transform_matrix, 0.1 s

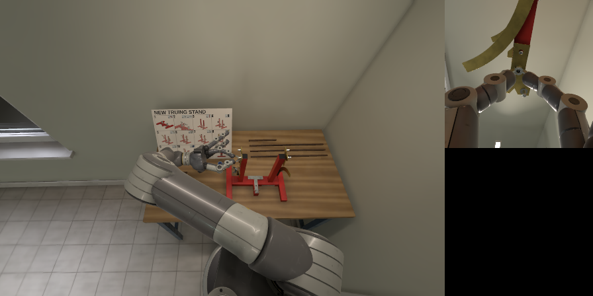R 430 231 256, 22 -98 1, 97 22 -8, 8, tips 0 -16 176, 30 123 158, 0 15 178, -30 126 156. Base. Camera 9 172 981, 54 12 -83, 22 -98 0
matrix: -0.080 0.973 0.216 0.430 -0.023 0.215 -0.976 0.231 -0.997 -0.083 0.005 0.256; gripper: 0.008; thumb: 0.000 -0.016 0.176; index: 0.030 0.123 0.158; middle: 0.000 0.015 0.178; ring: -0.030 0.126 0.156
base: 0.000 0.000 0.000

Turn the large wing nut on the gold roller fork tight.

matrix: -0.469 0.857 0.213 0.430 -0.107 0.184 -0.977 0.231 -0.877 -0.481 0.006 0.255; index: 0.030 0.126 0.156; middle: 0.000 0.015 0.179
